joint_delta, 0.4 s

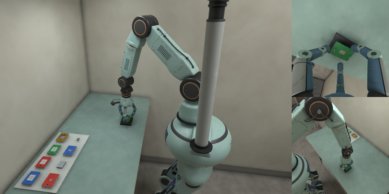R joints 16 40 119 1 16 61, 387 -120 54, -2 -2 -100, 21 -98 1, 62, tips 0 -39 146, 33 20 146, -33 19 147. Torso joints 307. Base. Camera -17 834 739, 25 -85 -46, -95 -31 5

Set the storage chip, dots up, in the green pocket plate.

R500491502499508501503t500499500i501501500m499501500 B500500500
